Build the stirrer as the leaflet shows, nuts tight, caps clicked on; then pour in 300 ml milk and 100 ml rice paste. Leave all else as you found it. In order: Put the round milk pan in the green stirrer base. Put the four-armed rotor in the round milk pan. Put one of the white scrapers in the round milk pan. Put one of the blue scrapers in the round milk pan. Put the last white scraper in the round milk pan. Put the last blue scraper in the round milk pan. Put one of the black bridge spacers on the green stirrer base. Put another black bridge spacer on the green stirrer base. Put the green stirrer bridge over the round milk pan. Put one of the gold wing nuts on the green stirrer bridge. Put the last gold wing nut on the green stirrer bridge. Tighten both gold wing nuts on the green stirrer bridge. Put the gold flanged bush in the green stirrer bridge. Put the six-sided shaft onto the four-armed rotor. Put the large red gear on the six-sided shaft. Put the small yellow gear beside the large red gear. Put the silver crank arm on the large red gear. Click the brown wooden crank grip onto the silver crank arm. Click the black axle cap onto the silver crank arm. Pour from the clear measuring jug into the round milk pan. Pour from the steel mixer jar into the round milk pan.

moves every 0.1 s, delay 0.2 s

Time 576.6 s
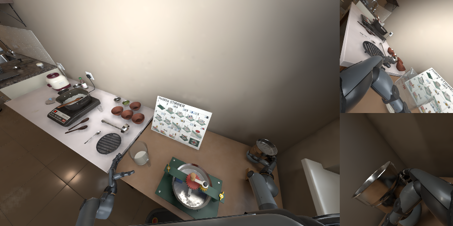C545 R649684334493524597600502507096t517474616i530618616m506619617r481619614e580622234 L434679316568504573573498432096t517526616i530381616m506380617r481381614e439621202 E496546

R502493469
R502491469500500500500
R502490475
R501491483
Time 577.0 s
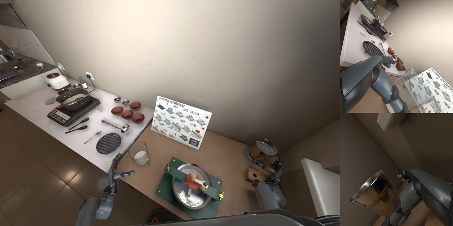C545 R650681321493525597600502507096t517475616i530618616m506619617r481619614e579620220 L434679316568504573573498432096t517526616i530381616m506380617r481381614e439621202 E496546

R501494492
hold
hold
hold
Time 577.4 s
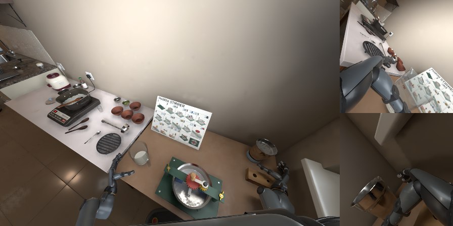C545 R651678316493524597600502507096t517475616i530618616m506619617r481619614e578618216 L434679316568504573573498432096t517526616i530381616m506380617r481381614e439621202 E496546

hold
hold
hold
hold
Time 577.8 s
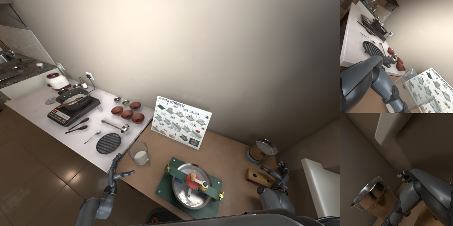C545 R650678316493524597600502507096t517475616i530618616m506619617r481619614e579618216 L434679316568504573573498432096t517526616i530381616m506380617r481381614e439621202 E496546

hold
hold
hold
hold
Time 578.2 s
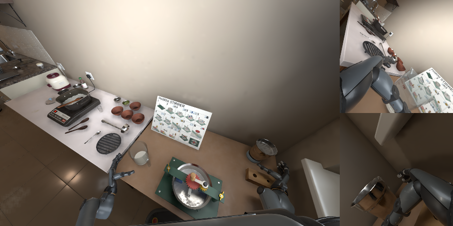C545 R650678316493524597600502507096t517475616i530618616m506619617r481619614e579618216 L434679316568504573573498432096t517526616i530381616m506380617r481381614e439621202 E496546

hold
hold
hold
hold
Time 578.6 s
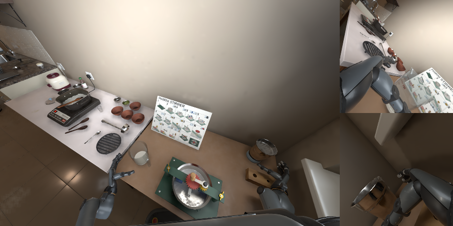C545 R650678316493524597600502507096t517475616i530618616m506619617r481619614e579618216 L434679316568504573573498432096t517526616i530381616m506380617r481381614e439621202 E496546

hold
hold
hold
hold
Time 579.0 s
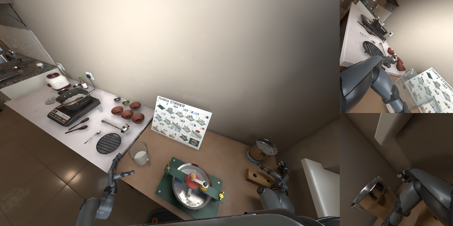C545 R650678316493524597600502507096t517475616i530618616m506619617r481619614e579618216 L434679316568504573573498432096t517526616i530381616m506380617r481381614e439621202 E496546

hold
hold
hold
